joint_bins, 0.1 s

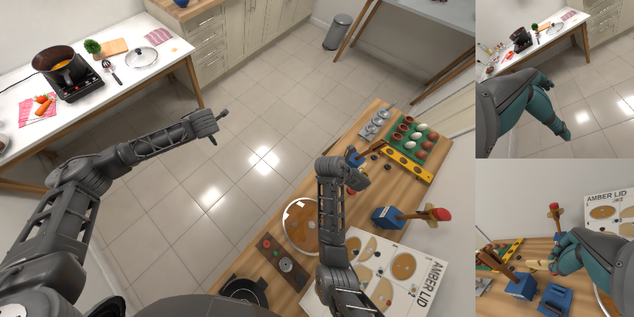R joints 7 10 -5 102 -47 -104 138, 495 -438 224, 54 -47 -70, -66 -75 -1, 1, tips 16 38 124, 24 55 125, 6 55 125, -10 42 56. L joints 54 40 -66 104 33 -104 113, 551 206 257, 3 -14 -99, -52 -85 10, 96, tips 15 12 123, 21 -106 124, 4 -106 125, -13 -107 122. Torso joints 492. Base. Camera 217 10 853, 39 6 -92, 16 -99 0

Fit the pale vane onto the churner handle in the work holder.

137 131 130 128 132 127 118 0 128 128 128 128 128 128 128 128 128 128 128 128 128 128 128 128 128 128 128 255 128 128 128 128 128 128 128 128 128 128 128 128 128 128 128 128
